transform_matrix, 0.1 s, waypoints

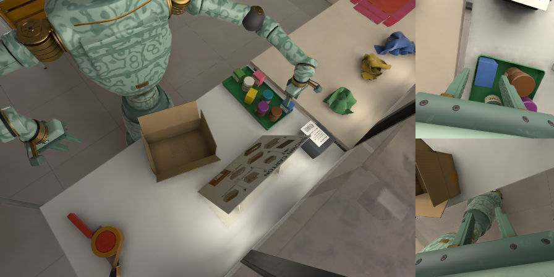R 358 -317 1042, 1 26 -97, -1 -97 -26, 40. L 519 598 853, 14 2 -99, 17 -99 0, 58. Base. Camera 811 -87 1765, -32 23 -92, 50 86 5
right matrix: 1.000 -0.011 0.005 0.358 -0.012 -0.966 0.260 -0.317 0.002 -0.260 -0.966 1.042; gripper: 0.040
left matrix: 0.976 0.165 0.142 0.519 0.163 -0.986 0.025 0.598 0.144 -0.001 -0.990 0.853; gripper: 0.058
base: 0.000 0.000 0.000

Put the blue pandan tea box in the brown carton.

right matrix: 1.000 -0.011 0.005 0.358 -0.012 -0.965 0.260 -0.317 0.002 -0.260 -0.966 1.041
left matrix: 0.974 0.174 0.142 0.519 0.172 -0.985 0.024 0.598 0.144 0.001 -0.990 0.833; gripper: 0.055
